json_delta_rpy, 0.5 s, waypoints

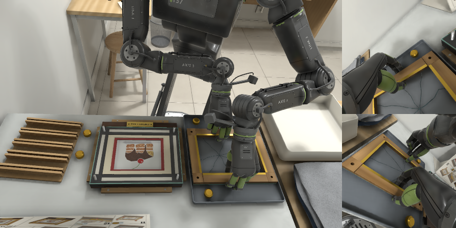R 292 224 822, 0 0 -100, 90 43 0, 27, tips 14 24 125, 24 67 126, 6 67 125, -10 40 66, -21 39 59. L 443 298 822, 0 -1 -100, -90 -43 0, 27, tips 15 -25 125, 24 -68 126, 6 -67 126, -10 -40 66, -21 -39 59. Base. Camera 828 210 1452, -64 -20 -75, -39 92 9

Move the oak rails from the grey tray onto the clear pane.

{"right": {"position": {"x": -0.1, "y": -0.9, "z": -2.1}, "rotation": {"roll": -0.3, "pitch": 0.2, "yaw": -0.1}, "grip": 0.10, "thumb": {"thumb_x": 3.7, "thumb_y": 34.6, "thumb_z": -14.0}, "index": {"index_x": -2.3, "index_y": -13.6, "index_z": -5.2}, "middle": {"middle_x": -1.0, "middle_y": -12.5, "middle_z": -6.8}, "ring": {"ring_x": 0.0, "ring_y": 0.3, "ring_z": -5.2}, "little": {"little_x": 0.9, "little_y": 0.0, "little_z": -3.4}}, "left": {"position": {"x": -0.8, "y": -0.3, "z": -1.2}, "rotation": {"roll": 0.0, "pitch": 0.1, "yaw": 0.0}, "grip": 0.10, "thumb": {"thumb_x": 3.6, "thumb_y": -34.9, "thumb_z": -14.1}, "index": {"index_x": -2.8, "index_y": 19.9, "index_z": -7.5}, "middle": {"middle_x": -0.8, "middle_y": 17.7, "middle_z": -8.4}, "ring": {"ring_x": 0.0, "ring_y": 0.0, "ring_z": -3.0}, "little": {"little_x": 0.5, "little_y": 0.0, "little_z": -3.1}}, "base": {"forward": 0.1, "left": 0.0, "turn_left": 0.0}}
